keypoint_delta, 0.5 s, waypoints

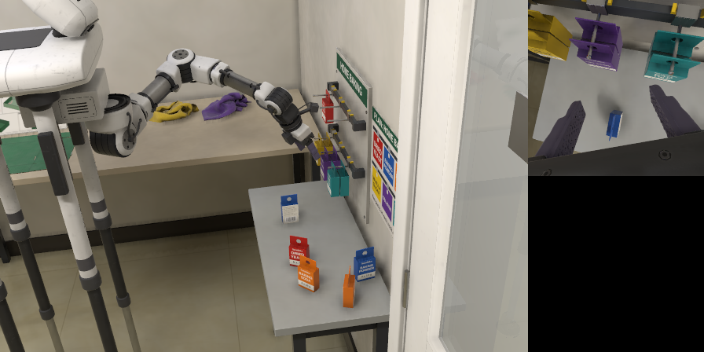R 87 824 1639, 38 89 25, 51 2 -86, 74. Base. Camera 1093, -3 48 87, 100 7 0

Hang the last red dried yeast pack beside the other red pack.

R475594310445493515502494569 B500500500
